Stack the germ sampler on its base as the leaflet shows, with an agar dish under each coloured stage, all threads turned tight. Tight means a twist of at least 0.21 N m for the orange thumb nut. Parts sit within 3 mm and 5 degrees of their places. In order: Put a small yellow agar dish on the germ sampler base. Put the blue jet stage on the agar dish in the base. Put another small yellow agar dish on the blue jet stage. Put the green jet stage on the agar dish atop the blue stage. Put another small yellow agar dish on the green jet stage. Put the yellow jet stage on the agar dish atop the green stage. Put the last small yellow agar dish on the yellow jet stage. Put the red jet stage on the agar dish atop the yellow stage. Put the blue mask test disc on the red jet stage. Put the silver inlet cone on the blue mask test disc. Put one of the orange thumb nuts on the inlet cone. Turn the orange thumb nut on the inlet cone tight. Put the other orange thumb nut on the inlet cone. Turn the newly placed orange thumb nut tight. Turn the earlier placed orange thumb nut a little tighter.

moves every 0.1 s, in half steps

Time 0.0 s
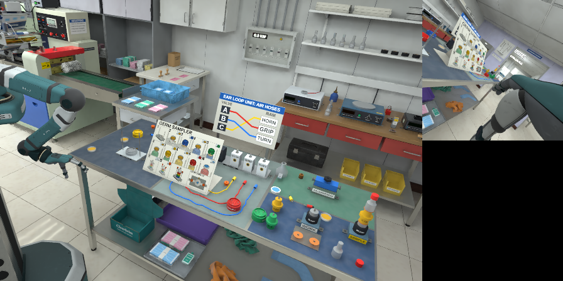C527 R349705532547588501588453491096t515488623i523605624m506606625e361609527

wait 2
Ri501500500
Ri502500500m501500500
Rm502500500
Rm502500500
hold
Ri501500500
hold
Rt500501500i500499500m500499500
R518500500t500511501i500485501m500488500
R545500500t500513501i500485501
R576500500500498500500t500514501i500488500m500488500
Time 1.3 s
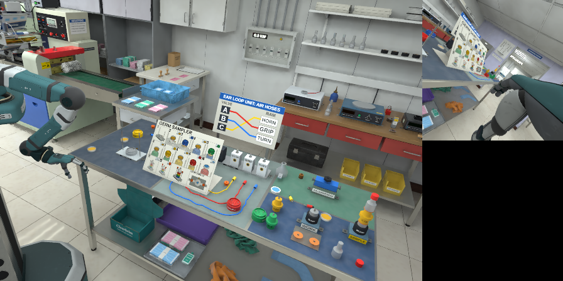C527 R353705532547588501588453491083t515497624i524593626m506597625e362606527

R598498501t500506500m500495500
R606498504500496500500t500505500m500495500
R605500513499494502500t500504500i500498500m500498500
R586502539499488506500t500511500i500494500m500495499
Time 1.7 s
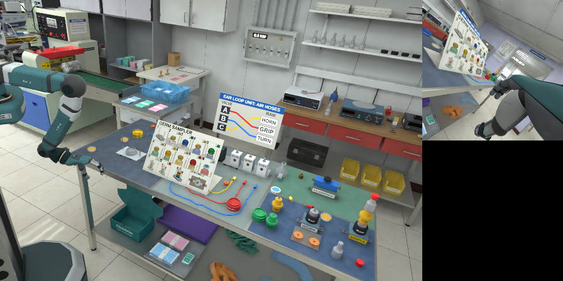C527 R374706533547588502588453493069t515505624i524588625m506590625e363593529

R558506572500480509500t500504500i500498500m500498500
R528508595499472511500t500497500i500502500
R506510606496470512500
R492512608495468513500t500496500
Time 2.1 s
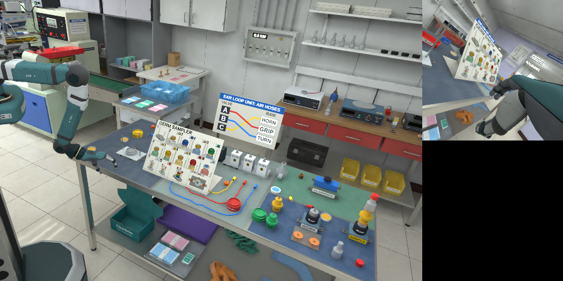C527 R382707551540591508591460510066t515507625i524587625m506588625e363587544

R482512610497470514500
R478510610498470513500
R472512607496470512500
R466512606494468512500
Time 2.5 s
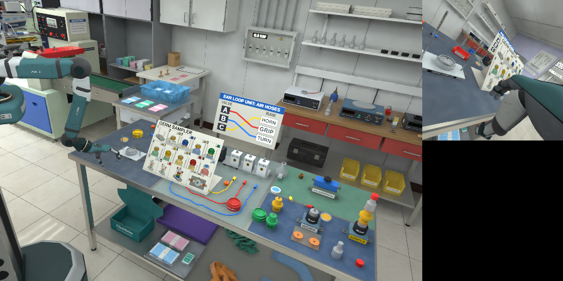C527 R377710573529595513590469531067t515506625i524588625m506588625e358584561

R460510605494470512500
R456510603495470511500
R449512600495470511500
R443512599492470512500
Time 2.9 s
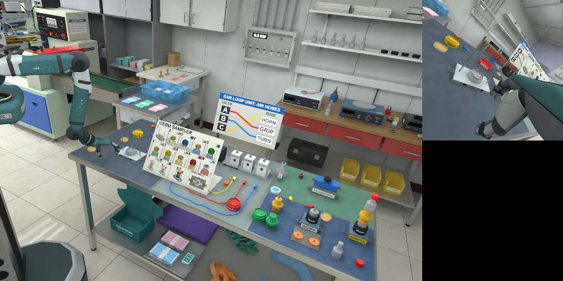C527 R368713593518597513583478551067t515506625i524588625m506588625e350581577

R439512597492470512500
R435512593493470510500
R431512588491470509500
R426510584491470509500
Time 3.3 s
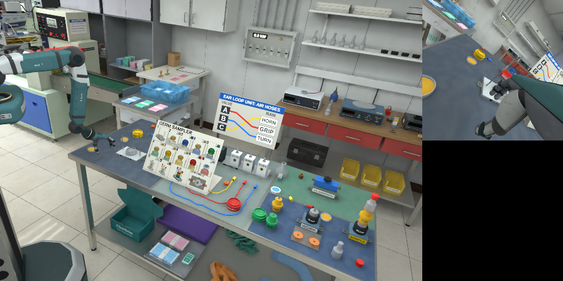C527 R355716612509599509571487569067t515506625i524588625m506588625e339579591

R421510581491470509500
R418512577492472507500
R414512573492472507500
R419510562490474506500
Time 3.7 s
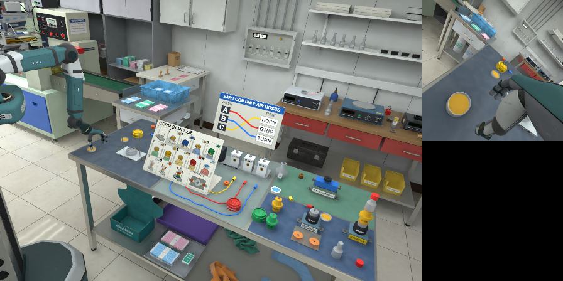C527 R338718627503600504556495583067t515506625i524588625m506588625e326579601

R434506547493480505500
R458504530496488503500
R480502512
R494500504
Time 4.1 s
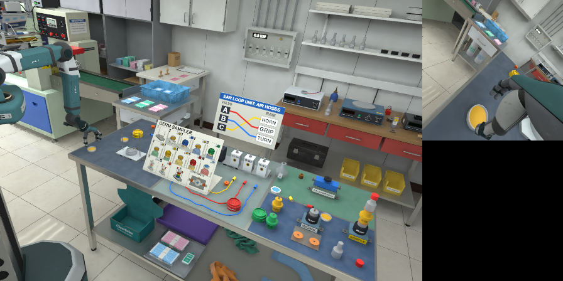C527 R329719633500600500547500588067t515506625i524588625m506588625e319579606

hold
hold
hold
R498518495
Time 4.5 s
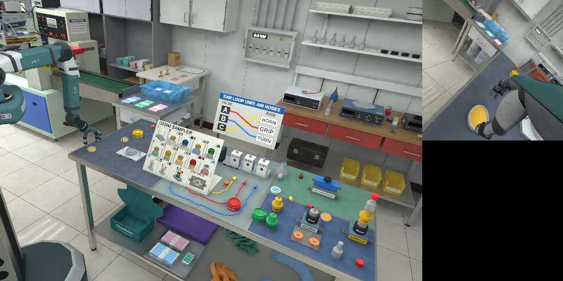C527 R329719634500600500548500588067t515506625i524588625m506588625e318578606

R496536489t500505500i500495500m500495500
R496542489
R498536495i500495500m500495500
R501522498t500504500i500495500m500495500
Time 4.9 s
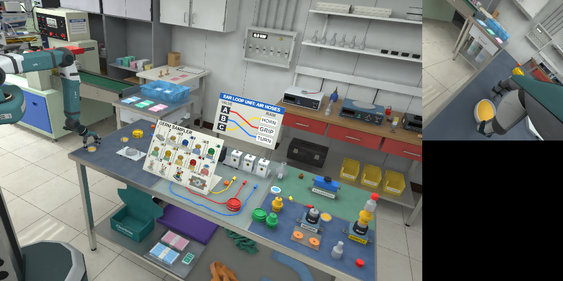C527 R328727632500600500548500588058t515510625i524583625m506583625e319586606

Rt500504500i500495500m500495500
Rt500504500i500495500m500495500
Rt500504500i500495500m500495500
Rt500504500i500495500m500495500
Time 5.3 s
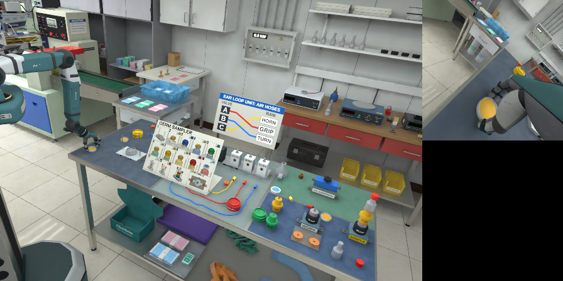C527 R328728632500600500548500588049t515514625i524577625m506577626e319587606

Rt500499500i501500500m500499500
Rt500505499i500499500m500498499
Rt500511499i499497500m500496499
Rt501514498i499494499m500494498
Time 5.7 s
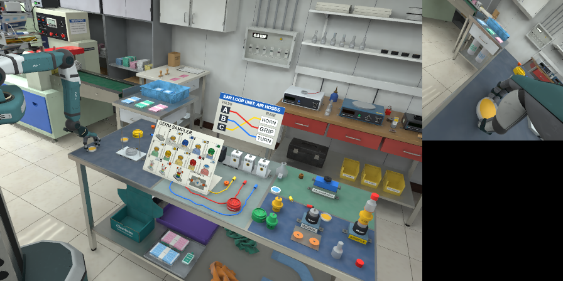C527 R328728632500600500548500588047t515515624i524576626m506577625e319587606

hold
Rt501514498i500492499m500492498
hold
R500496496
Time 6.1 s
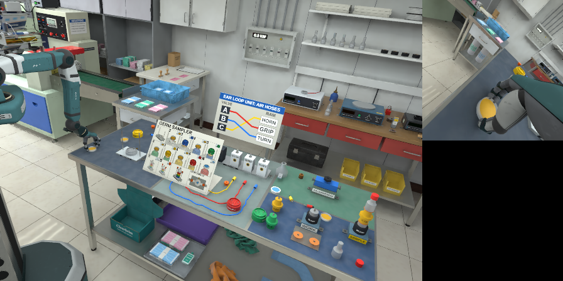C527 R328728632500600500548500588046t515515624i524575625m506576625e319587606

R503480481499504502500
R508464462499508502500
R515458431500512500500
R518460406500516500500
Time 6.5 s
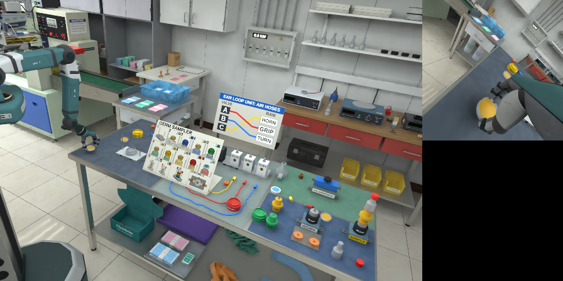C527 R330721622500600500553500585046t515515624i524575625m506576625e322581604

R527460397500522500500
R540462404500526500500
R568468433498526499500
R592478468497524501500
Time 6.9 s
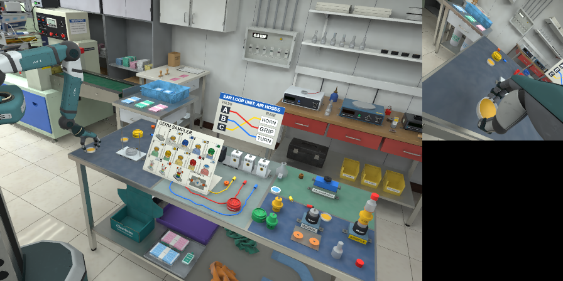C527 R340713606500600500567500574046t515515624i524575625m506576625e333575595

R606488507497520501500
R607494532500514500500
R607498545500510500500
R606500547500508500500
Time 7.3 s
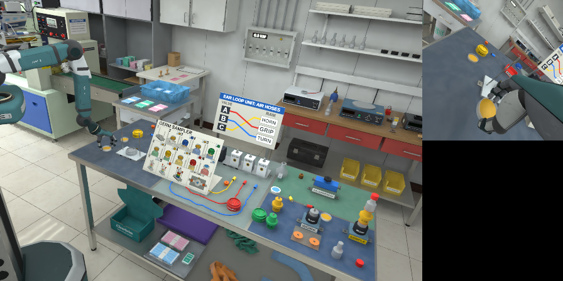C527 R362713613499600500574501567046t515515624i524575625m506576625e339572588

R604500546500506500500
R603498548501506498500
R603498548501506498500
R598500545
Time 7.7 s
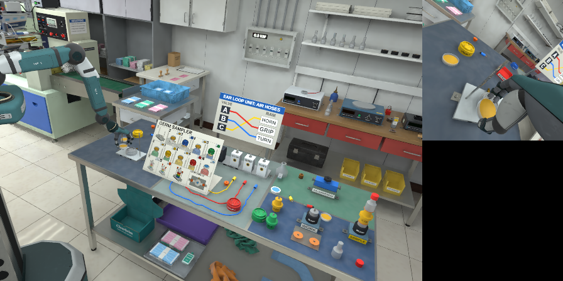C527 R383713623499600499577501563046t515515624i524575625m506576625e343575585

R575510534500504500500
R547520522
R522516509
hold
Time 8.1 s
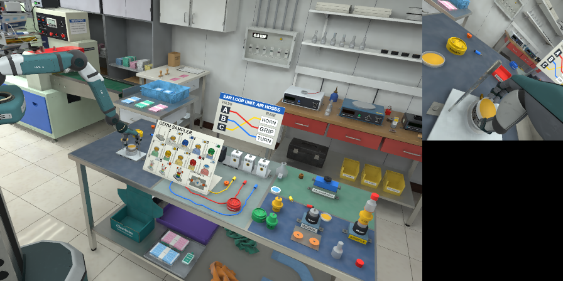C527 R392716627499600499578501562046t515515624i524575625m506576625e345582584

R501500498501500498500
hold
R498502499
R495508497501500498500
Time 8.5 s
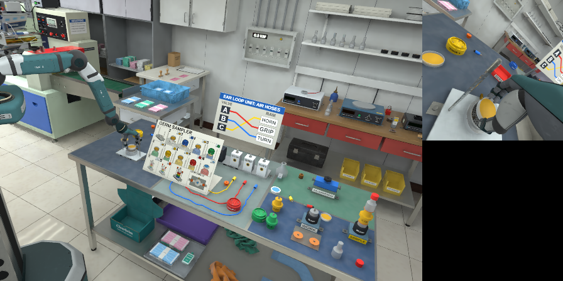C527 R392716627500600500578501562046t515515624i524575625m506576625e345582584

R492514494
R494518495501500498500
R499516497
hold
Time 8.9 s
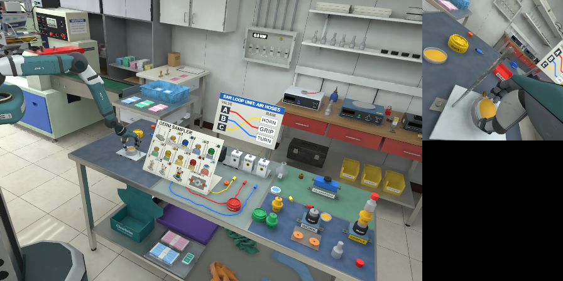C527 R391719626501600500578499562045t516515624i524575625m506575625e345585584

hold
hold
Rt500507500i499497500m500497500
Rt500499500i500499500m500499500
Rt500498500i500502500m500502500
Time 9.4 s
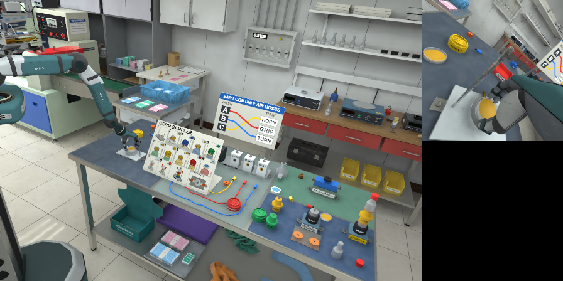C527 R391719626501600500578499562047t515514625i524575626m506576625e345585584

Rt500497500i500505500m500505500
Rt500491500i500513500m500512501
Rt500492500i500511500m500511501
R500500500t500496500m500507500
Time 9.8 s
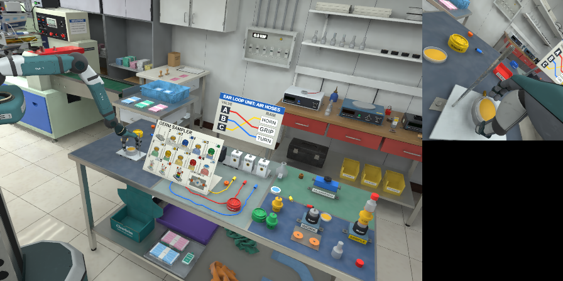C527 R391719626500600500578499562066t515506625i524586626m506586626e345585584

Rm500502500
hold
hold
R486476488t500488500i500512500m500512500
R470452476t500484499i499513500m500516500
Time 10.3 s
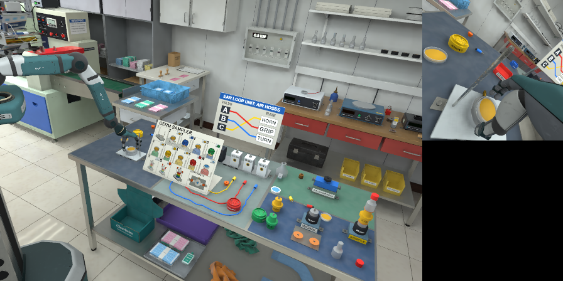C527 R390718626500600500578499562074t515502625i524592626m506591626e345583584

R451436459i499509500
R436434445t500495499i500505499
R428434439499502502500
R427436440
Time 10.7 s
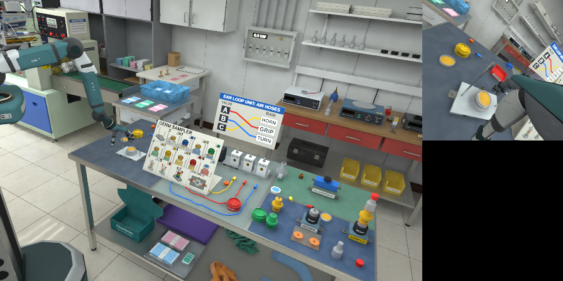C527 R378704615501600501578499562096t515490624i524602625m506604626e342566582

R438446450
R452458462
R475478478
hold
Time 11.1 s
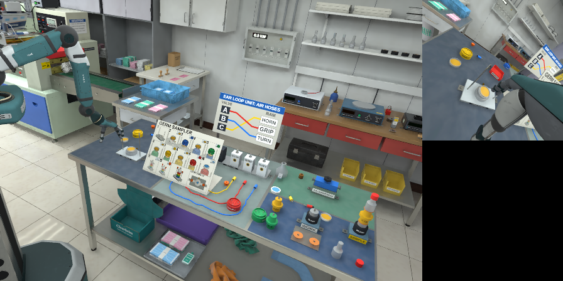C527 R368695607501600501579499562096t515490624i524602626m506604626e339555580

R498500499
hold
hold
B500500495
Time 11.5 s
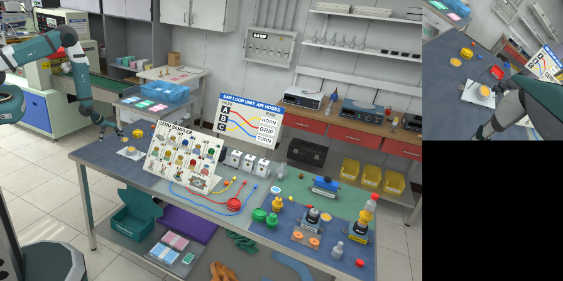C527 R368695607500600500579500562096t515490624i524602626m506604626e339555580

B500500486
B500500475
R503500499 B500500465
B500500455
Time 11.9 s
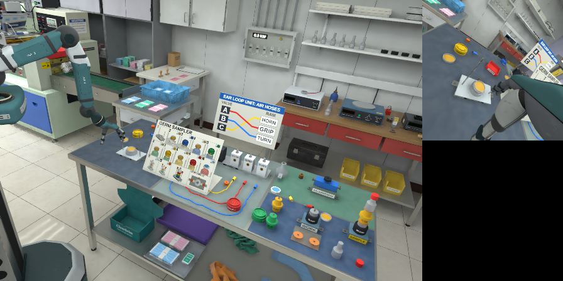C527 R373695600500600500582500557096t515490624i524602626m506604626e343555575

R501500498 B500500446
B500500439
R501500498 B500500432
B500500426
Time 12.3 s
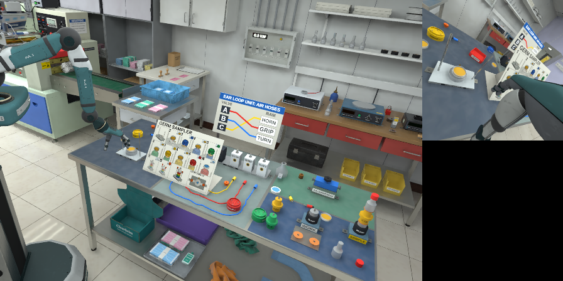C527 R385695581500600500591500542096t515490624i524602626m506604626e350555561

B500500421
B500500418
R499500497 B500500416
B500500415
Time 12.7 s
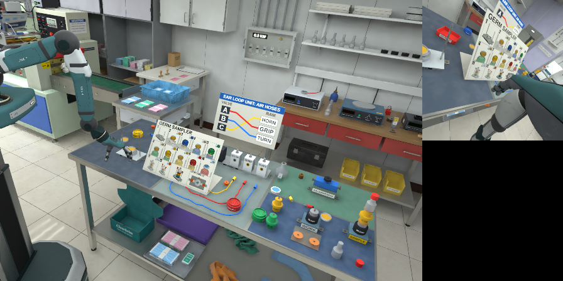C527 R395695551500600500598500520096t515490624i524602626m506604626e356555540

B500500416
R500500500 B500500418
B500500421
B500500425
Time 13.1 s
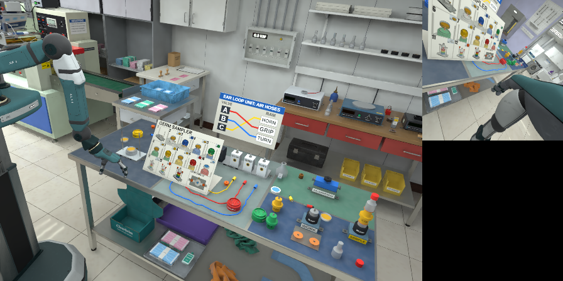C527 R397695520500600500600500496096t515490624i524602626m506604626e358555518

B500500431
B500500438
B500500446
B500500455
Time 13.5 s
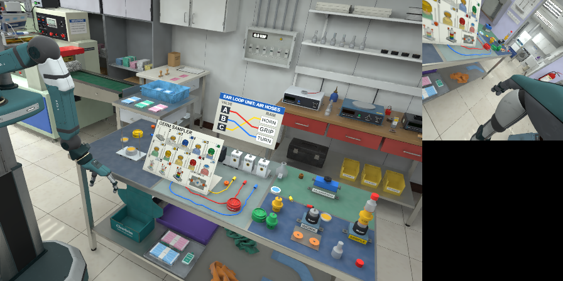C527 R394695496500600500597500478096t515490624i524602626m506604626e355555501

R499500502 B500500464
B500500474
B500500484
R502500501 B499500494
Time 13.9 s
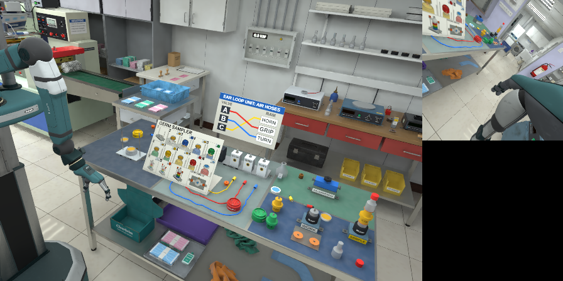C527 R392695485500600500595500470096t515490624i524602626m506604626e353555494

B494500500
B486500501
B476500501
R495496502 B467500500
